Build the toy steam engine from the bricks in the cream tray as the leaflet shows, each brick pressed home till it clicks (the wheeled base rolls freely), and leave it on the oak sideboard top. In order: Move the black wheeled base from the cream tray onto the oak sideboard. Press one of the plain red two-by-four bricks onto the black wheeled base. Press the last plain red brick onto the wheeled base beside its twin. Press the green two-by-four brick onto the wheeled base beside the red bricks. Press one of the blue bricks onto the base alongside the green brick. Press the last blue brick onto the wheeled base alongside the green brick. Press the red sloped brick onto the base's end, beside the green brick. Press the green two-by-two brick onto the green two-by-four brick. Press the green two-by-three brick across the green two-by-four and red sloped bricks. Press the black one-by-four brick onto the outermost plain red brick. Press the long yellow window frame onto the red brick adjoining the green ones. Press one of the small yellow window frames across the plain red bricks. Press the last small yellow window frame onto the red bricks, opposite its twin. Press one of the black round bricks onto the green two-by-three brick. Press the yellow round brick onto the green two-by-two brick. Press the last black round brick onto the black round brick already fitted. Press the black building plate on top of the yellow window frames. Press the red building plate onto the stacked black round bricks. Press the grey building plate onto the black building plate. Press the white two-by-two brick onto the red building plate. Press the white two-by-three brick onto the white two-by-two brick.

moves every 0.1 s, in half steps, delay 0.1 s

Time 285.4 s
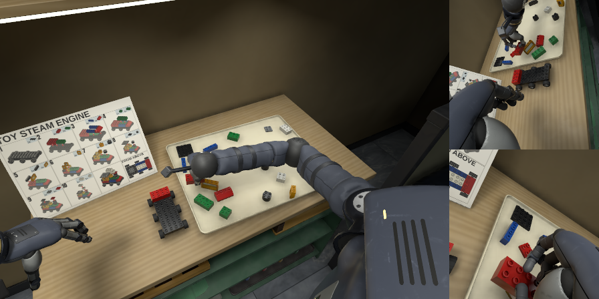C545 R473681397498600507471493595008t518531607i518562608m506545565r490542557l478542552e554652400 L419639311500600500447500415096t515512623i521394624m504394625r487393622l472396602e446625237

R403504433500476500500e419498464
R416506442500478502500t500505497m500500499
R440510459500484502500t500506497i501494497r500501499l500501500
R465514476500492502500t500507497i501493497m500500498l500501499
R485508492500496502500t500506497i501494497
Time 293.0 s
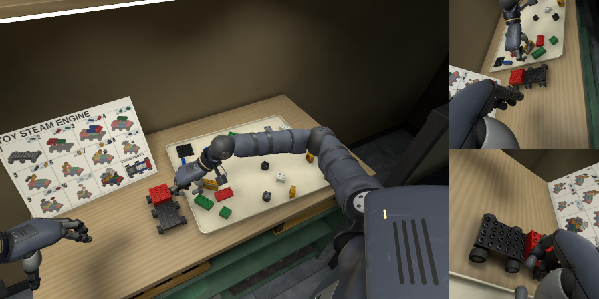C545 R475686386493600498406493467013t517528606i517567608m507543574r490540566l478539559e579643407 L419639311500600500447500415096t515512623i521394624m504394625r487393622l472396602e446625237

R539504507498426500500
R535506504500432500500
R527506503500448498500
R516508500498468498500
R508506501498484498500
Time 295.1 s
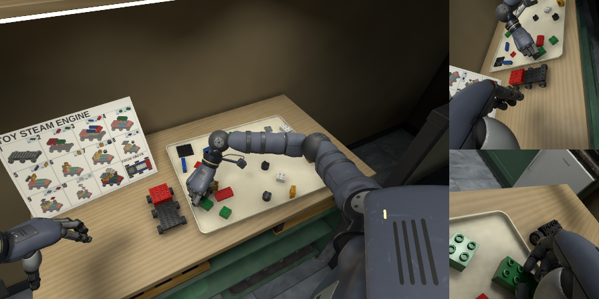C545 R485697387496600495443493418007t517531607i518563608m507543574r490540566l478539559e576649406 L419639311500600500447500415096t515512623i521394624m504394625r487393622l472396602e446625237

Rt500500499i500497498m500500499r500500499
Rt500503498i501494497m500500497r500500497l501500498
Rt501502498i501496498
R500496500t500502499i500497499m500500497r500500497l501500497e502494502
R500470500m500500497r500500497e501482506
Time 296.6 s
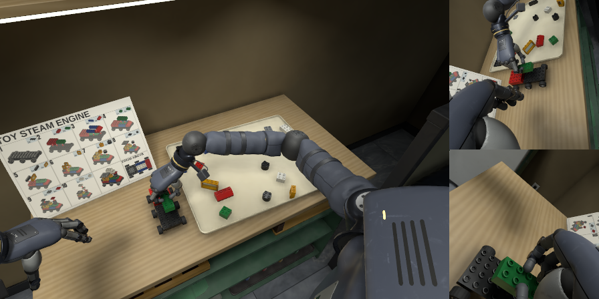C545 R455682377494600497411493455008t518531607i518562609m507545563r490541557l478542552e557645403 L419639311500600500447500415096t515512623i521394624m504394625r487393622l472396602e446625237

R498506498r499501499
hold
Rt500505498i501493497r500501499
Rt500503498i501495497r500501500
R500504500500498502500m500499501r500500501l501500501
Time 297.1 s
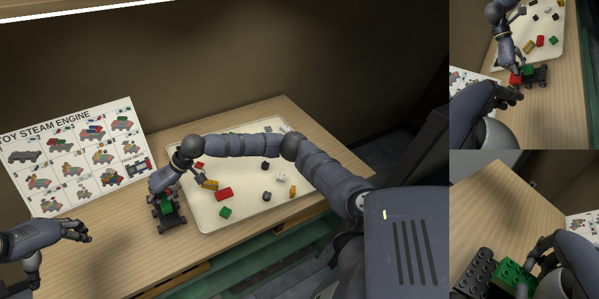C545 R455683377493600497411493455008t518531607i518562609m507545563r490543556l478542551e556646403 L419639311500600500447500415096t515512623i521394624m504394625r487393622l472396602e446625237

R502510498502496502500m500499502l501499501
R502516500502496502500r500500501
R502520500e502502500
R500520502e502502500
R498518502e500504498
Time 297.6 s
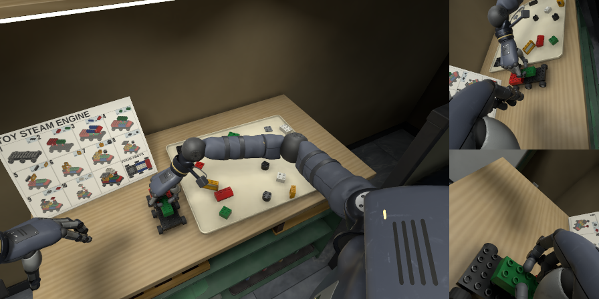C545 R455687377492600498412492453008t518531607i518562608m507544565r490542557l479541552e557647403 L419639311500600500447500415096t515512623i521394624m504394625r487393622l472396602e446625237

R500516500
R500510500
hold
R498502500
R500504500i500495498
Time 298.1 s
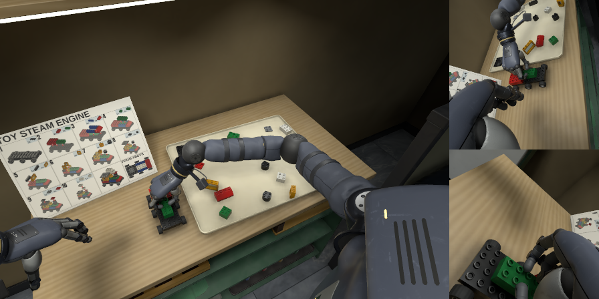C545 R455690377492600498412492453008t518531606i518562608m507544565r490542557l479541552e557647402 L419639311500600500447500415096t515512623i521394624m504394625r487393622l472396602e446625237

R502510500
R504526501t500504498i501494497
R506544503t500505499i501493497m500500499r500500499l500501499
R506544503t501505499i502491497m500501499
Rt501506499r500501499
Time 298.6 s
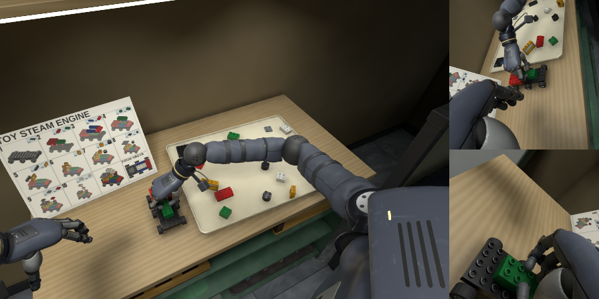C545 R455691377490599498412490453008t517532604i518564607m507545564r490542557l478542551e558649402 L420639310500600500447500415096t515512623i521394624m504394625r487393622l472396602e446625237

Rt501506499i502489497m500500499
hold
Rm500500499
hold
hold
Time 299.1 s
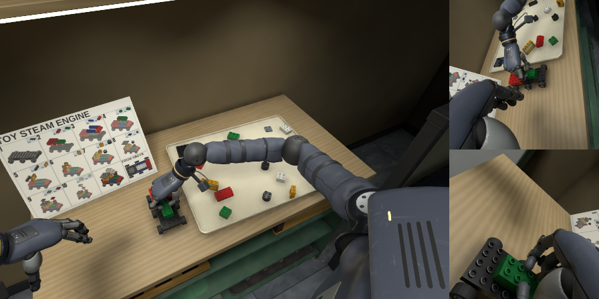C545 R455691377490599498412490453008t518532604i518564607m507545563r490543556l478542551e558649402 L419639310500600500447500415096t515512623i521394624m504394625r487393622l472396602e446625237

hold
R500518502t501504499i501493498
R498502500500500498500t500501500i500499500
R498498500500500498500t500499500i500501500
R498494500t500498500i500502500
R498476498
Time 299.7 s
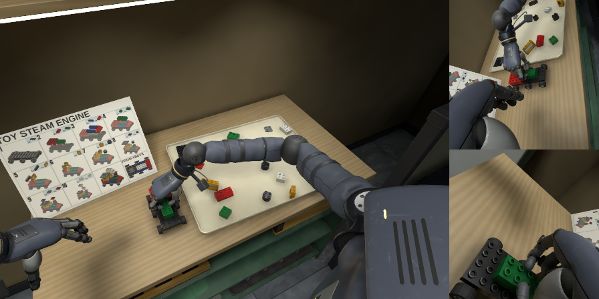C545 R455691377492600498412492453009t518531605i518564607m507545563r490543556l478542551e557648402 L419639311500600500447500415096t515512623i521394624m504394625r487393622l472396602e446625237

R500460498t500498500m500499502r500499501l500499501
R500470500t500498501m500499506r500500503l500500503
Rm500498507r500498506l500499504
Ri499501500m500499507r500499503
R500500500m499500505r500497504l501497504
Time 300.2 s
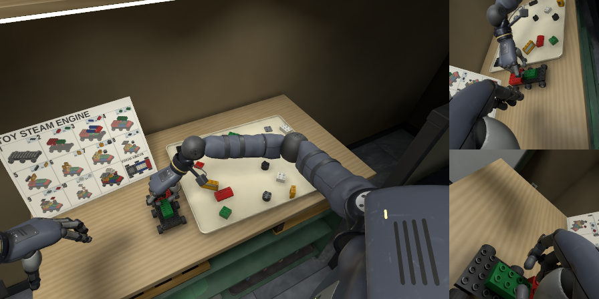C545 R455685377492600498412492453011t518528606i518566608m507543569r490542561l478541555e557646403 L419639311500600500447500415096t515512623i521394624m504394625r487393622l472396602e446625237

R502498504t500504501i500496500m499501504r500499505l501498505
R505490526500502498500
R508482551500508498500i501495500
R512484579500512498500t500502500i501496500
R516492599500514498500i500497500e524482511
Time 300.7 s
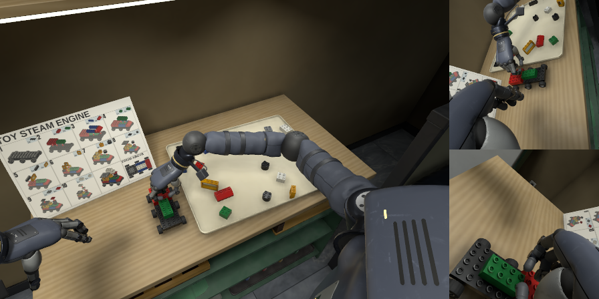C545 R456683385493600498410492457006t518532607i518562608m506544574r490540566l479539560e559644404 L419639311500600500447500415096t515512623i521394624m504394625r487393622l472396602e446625237

R517498607500516498500t500502500
R515500607500518498500t500499499i500498499
R515506607500516498500t500502498i501495498m500500499r500500498l500501498
R517510605502516498500t500499500i500499500m500500501r499500500l500500499
R516514597502516498500t500502499i500498499m500500499r500500499l500500499
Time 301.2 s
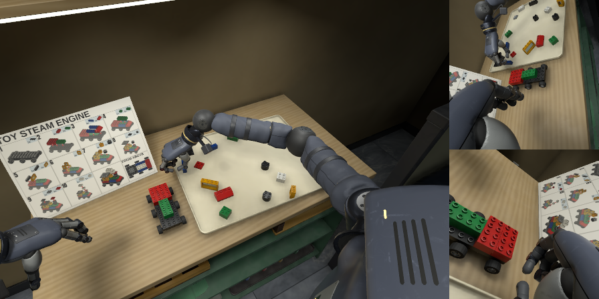C545 R461683414494600498405494471002t518534605i519557607m506544573r490540565l479539559e562642405 L419639311500600500447500415096t515512623i521394624m504394625r487393622l472396602e446625237

R512516583500512498500t500501501i500502501m500500501r500500501l500500501
R509516557500508500500t500501501
R504516534502506500500
R504512516
hold
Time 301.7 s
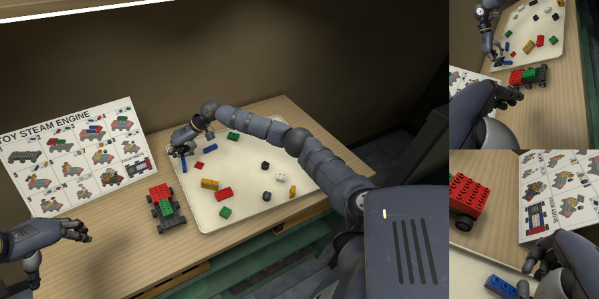C545 R464687431495600499402495479002t518535606i519559608m506544574r490540566l478539560e560643405 L419639311500600500447500415096t515512623i521394624m504394625r487393622l472396602e446625237

hold
hold
R498520500
R498538502
R498540502
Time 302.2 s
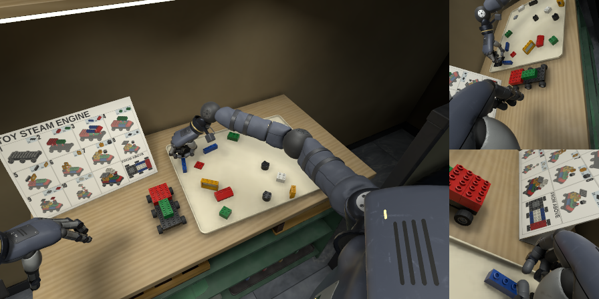C545 R464691431495600499402495479002t518535606i519559608m506544574r490540566l478539560e559645404 L419639311500600500447500415096t515512623i521394624m504394625r487393622l472396602e446625237

R500532500
R500522500
R500514500
R502508500
hold
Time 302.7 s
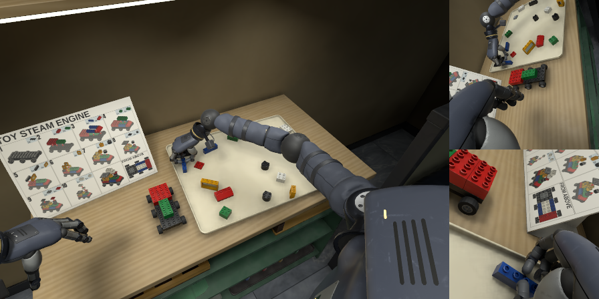C545 R464697431495600499402495479002t518535606i519559608m506544574r490540566l478539560e559647403 L419639311500600500447500415096t515512623i521394624m504394625r487393622l472396602e446625237

R500500500
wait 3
Rt500504500i500495500
hold
Rt500504500i500495500
Ri501495500
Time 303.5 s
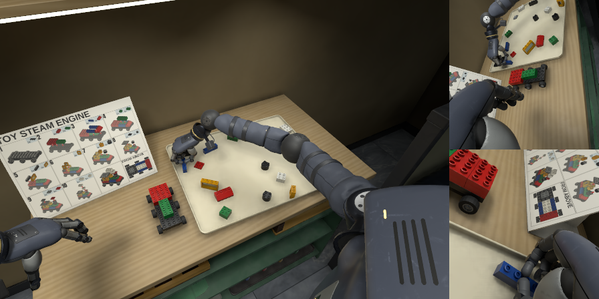C545 R464697431495600499402495479000t518539606i519555608m506543574r490540566l478539560e559647403 L419639311500600500447500415096t515512623i521394624m504394625r487393622l472396602e446625237

Rt500498500i500498500
Rt500501498i500498498m500500499r500500499
Rt500503497i500497497m500500497r500500497l501500497
R500496496t500502498i500498498e504492503
R496470484t500502499m500500497r500500497
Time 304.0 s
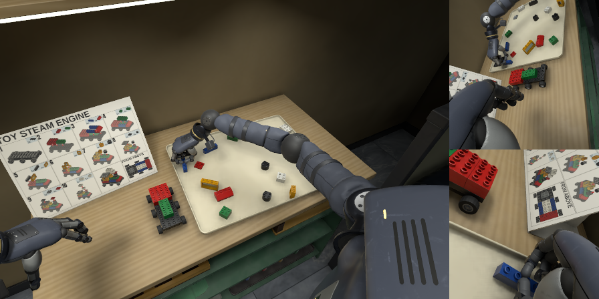C545 R463697431495600499402495479000t517538606i519553608m506544572r490540563l479539557e559647403 L419639311500600500447500415096t515512623i521394624m504394625r487393622l472396602e446625237

R492444467500496502500m500500497r500500497l500500498
R486438433500492502500m500500497r500501498
R477446400500488500500i500498499r500501498l500501498
R471458385500486498500t501503499
R469470379498484498500i501497499m500500499e481490496
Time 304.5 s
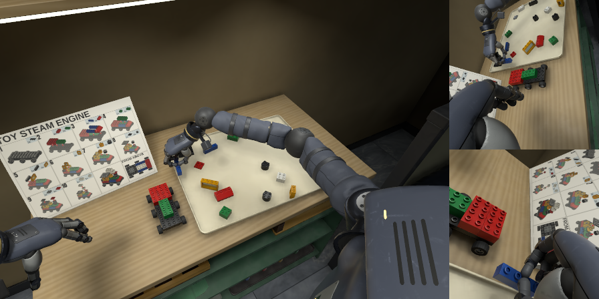C545 R458683411495600499404495471000t517538606i519553608m506544568r490541560l479540555e560643405 L419639311500600500447500415096t515512623i521394624m504394625r487393622l472396602e446625237

R471482377498484500500t501504499m500501498r500501499l500500499
R471488379500484500500t501505498i501496498m500500497r500501498l500501498
R474498386500486500500t501503499i500498499m500500498
R475506400498488500500m501500500l501500500
R483514430498490500500m500500501r500500501
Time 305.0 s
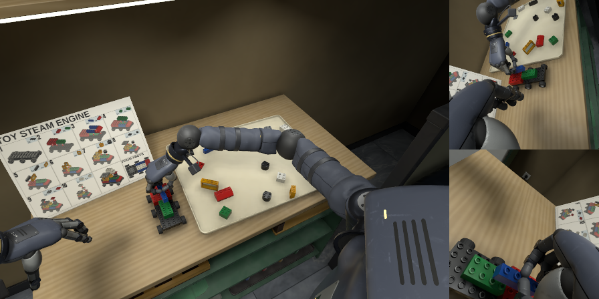C545 R451681379495600498409495459000t517538606i519553608m506544566r490542558l479541553e552644402 L419639311500600500447500415096t515512623i521394624m504394625r487393622l472396602e446625237

R491514461m500500502l500499501
R498510482500498500500
hold
R500500500
hold
hold
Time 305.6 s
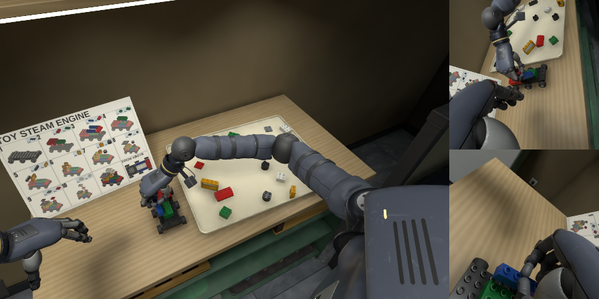C545 R449683374495600498410495456000t517538607i519553608m507544567r490542559l478540554e550645401 L419639311500600500447500415096t515512623i521394624m504394625r487393622l472396602e446625237

R498502498500508502500e504494503
R498508498502514504500
R500514500502510504500
R500520500
R500520502
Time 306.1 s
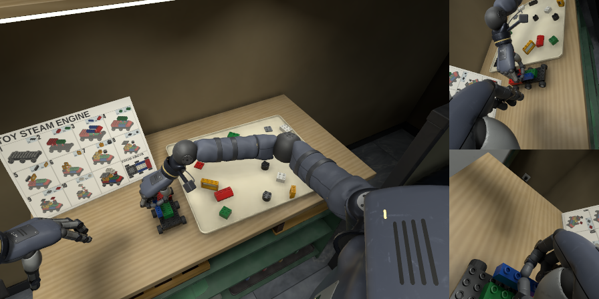C545 R449686374493600499408494462000t517538607i519553608m507544567r490542559l478540554e551645401 L419639311500600500447500415096t515512623i521394624m504394625r487393622l472396602e446625237

R500520502
R502512502
hold
hold
hold
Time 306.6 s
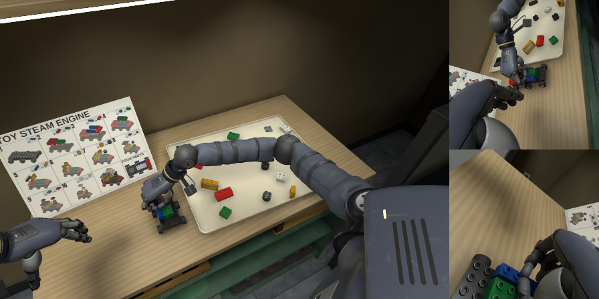C545 R449689374493600499408494462000t517538607i519553608m507544567r490542559l478540554e551647401 L419639311500600500447500415096t515512623i521394624m504394625r487393622l472396602e446625237

R500500502
R500502502
R500504502
R498506500
R500504500
R502504502
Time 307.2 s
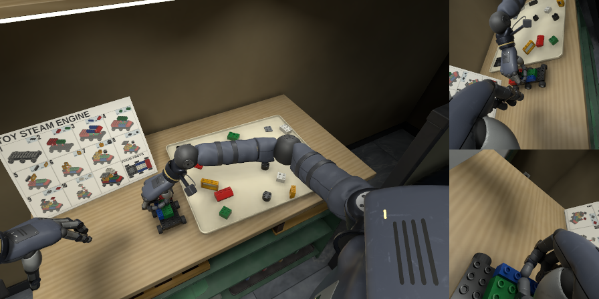C545 R449690374493600499408493462000t517538606i519554608m507544567r490542559l478540554e551647401 L419639311500600500447500415096t515512623i521394624m504394625r487393622l472396602e446625237

R502506502
R502508502r500499501l501500501
R502508502502500500500t501503498l501500500
Rt501504498i500496498m500500499r500500499
Rm500500498l500501498
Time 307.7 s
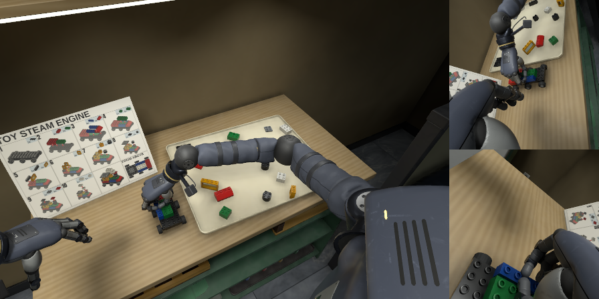C545 R449690375493600500408493462000t517538606i519554608m507544567r490541560l479540554e552647401 L419639311500600500447500415096t515512623i521394624m504394625r487393622l472396602e446625237

Rt501505498i501495498m500500497r499501498
Rr499501498l500501498
R502502500m500501498r500501498
R500498500r500501498
R500492500t502506497m500501499
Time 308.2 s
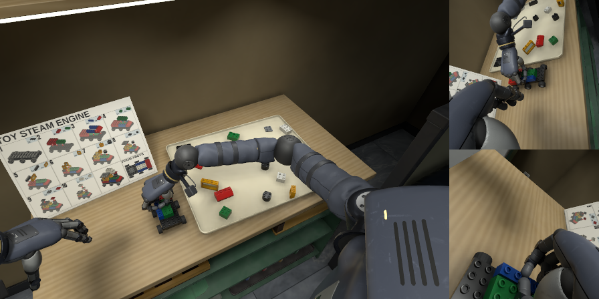C545 R449690375493600500408494462000t517538606i519553608m507545564r490543557l478541552e552647401 L419639311500600500447500415096t515512623i521394624m504394625r487393622l472396602e446625237

R500488500
R500490500t502505497m500500499
hold
R500498500
hold
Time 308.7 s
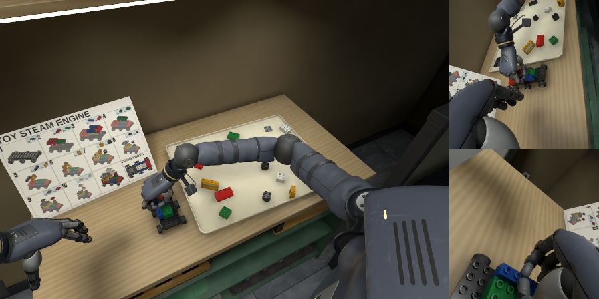C545 R449688375493600500408494462000t517538607i519553608m507545563r490543556l478541551e552646401 L419639311500600500447500415096t515512623i521394624m504394625r487393622l472396602e446625237

hold
hold
R500504500499500504500
R500508502497500506500
R500510502
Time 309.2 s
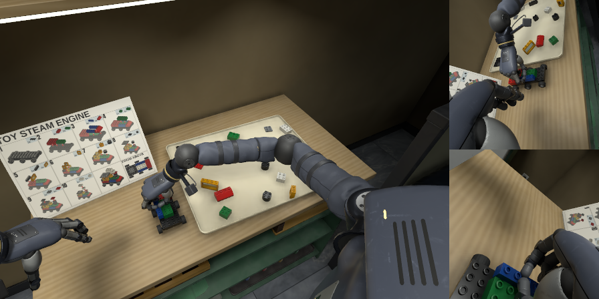C545 R449689375491600499408491462000t517538607i519553608m507545563r490543556l478541551e553647401 L419639311500600500447500415096t515512623i521394624m504394625r487393622l472396602e446625237

R500508500
hold
R500502500
R502504500
R502508502
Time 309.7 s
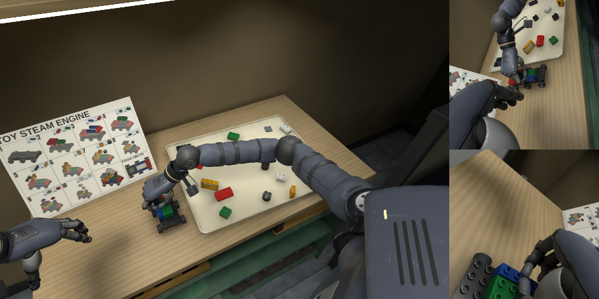C545 R449690375490599499408490462000t517538606i519553608m507545563r490543556l478541551e553648401 L419639311500600500447500415096t515512623i521394624m504394625r487393622l472396602e446625237

hold
Rt502506497
R500506500500498500500
hold
hold
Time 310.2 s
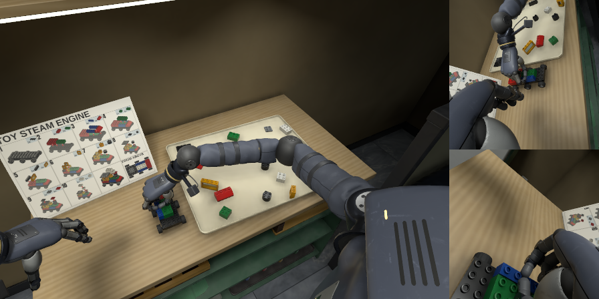C545 R449690375489599499408490461000t517538606i519553608m507545563r490543556l478541551e553648401 L419639311500600500447500415096t515512623i521394624m504394625r487393622l472396602e446625237

hold
R500502500t501503499i501498499
R500500500t500501500i500499500
Rt500498500i500501500
R500498500t500497500i499503500
Rt500496501i499504500
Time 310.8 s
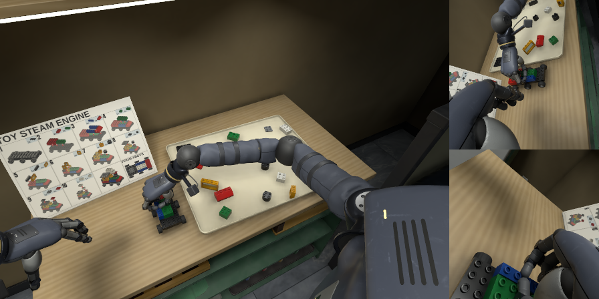C545 R449690375490599499408490461000t517537606i519554608m507545563r490543556l478541551e553648401 L419639311500600500447500415096t515512623i521394624m504394625r487393622l472396602e446625237

R500496500
R500488500t500497500
R500482500
R496488500503500494500t500500499i500502500m500499504r500498502l500499502
R492498501506500483500t500501500m500498507r500499504l500499503
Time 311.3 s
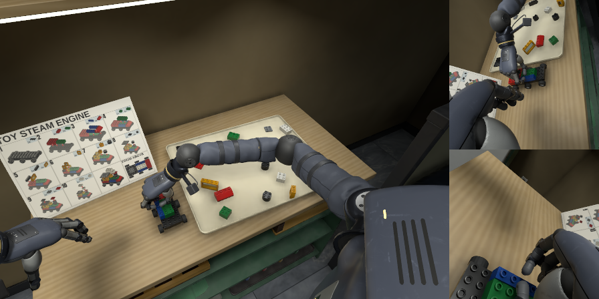C545 R449687375490600499408491462003t518533606i518558608m507545563r490543556l478541551e552647401 L419639311500600500447500415096t515512623i521394624m504394625r487393622l472396602e446625237

R482506502510500468500m500498508r500499503
R478508503513502458500t500501500m500500506r500499506l501499505
R486504500508500471500m500501504
R496500499505500489500m500500502r500499505l500499504
Rm500500502r500500502l500500502
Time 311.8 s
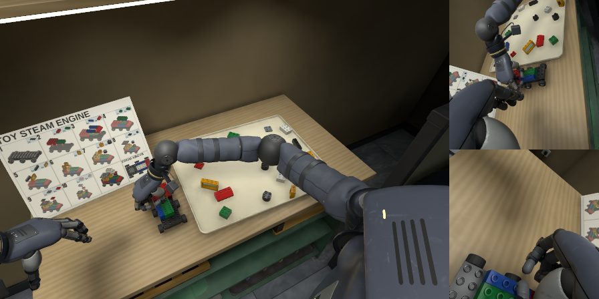C545 R446689376516599506409517462002t518535606i518559608m507543573r490540564l479539558e538642395 L418639311500600500447500415096t515512623i521394624m504394625r487393622l472396602e446625237

hold
Rr500500501
R500504500
R502508502
R506514503
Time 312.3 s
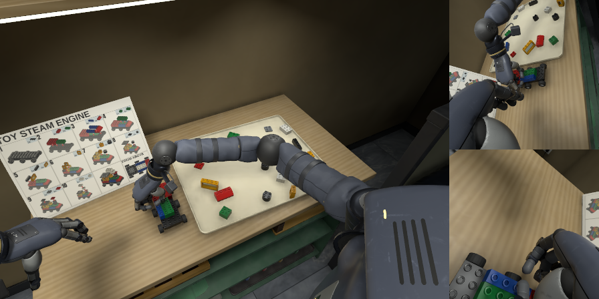C545 R446689376516598507409517462002t518535606i518559608m507543574r490540566l479539559e538642395 L419639311500600500447500415096t515512623i521394624m504394625r487393622l472396602e446625237

R506520503
R506526503
R504530503
Rt500497504
R502524502t500496506
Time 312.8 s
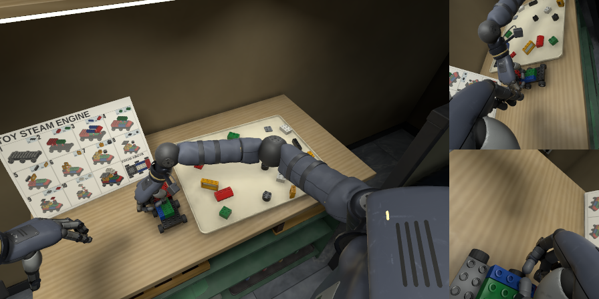C545 R447691376515599507409517462000t517537602i518559608m507543574r490540566l479539559e539643396 L419639311500600500447500415096t515512623i521394624m504394625r487393622l472396602e446625237

hold
Rt500495507
R502522502
R498510500t501494508
R496500500e496490500
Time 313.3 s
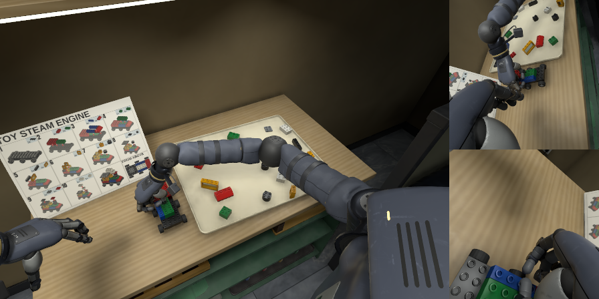C545 R447691376515599507409517462000t517537603i518559608m507543574r490540566l479539559e539643395 L419639311500600500447500415096t515512623i521394624m504394625r487393622l472396602e446625237

R498494500t501494507
R505490505498502500500t500495505
R515482524498510502500
R526474547499522504500t499498501
R537474570499534506500t500503497
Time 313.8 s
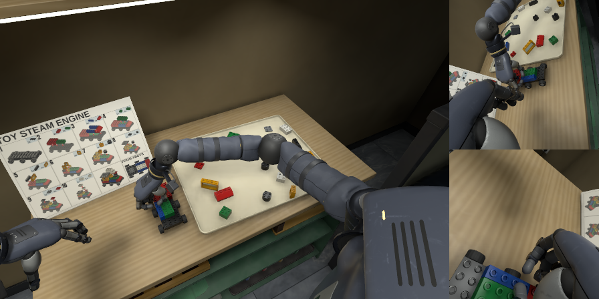C545 R448688379515599505407516467006t518531611i518559608m507543574r490540566l479539559e543641398 L419639311500600500447500415096t515512623i521394624m504394625r487393622l472396602e446625237

R547482587499542506500t500504496
R552488594497546506500t500503496
R552490594499546508500e574488527
R552494594501546508500
R552494594501546508500
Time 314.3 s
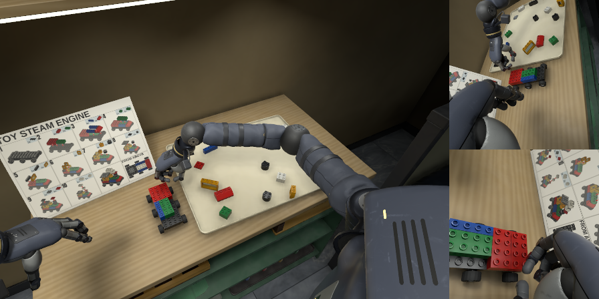C545 R461683403509600499401509507002t518534606i518559608m507543574r490540566l479539559e563638406 L419639311500600500447500415096t515512623i521394624m504394625r487393622l472396602e446625237

R552498594501546508500
R552498594503546506500
R552500592503546506500
R550502593503546508500
R550504593505546507500e539492503
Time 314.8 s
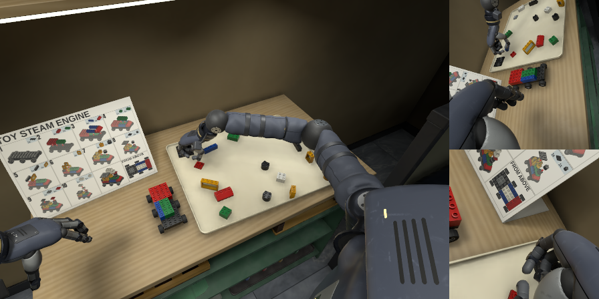C545 R476683429501600498413502549002t518534606i518559608m507543574r490540566l479539559e577637408 L419639311500600500447500415096t515512623i521394624m504394625r487393622l472396602e446625237

R552508592507546505500e532492502
R547510585506542503500e520494501
R539514574504538503500
R527516551504526503500
R518518530502516502500
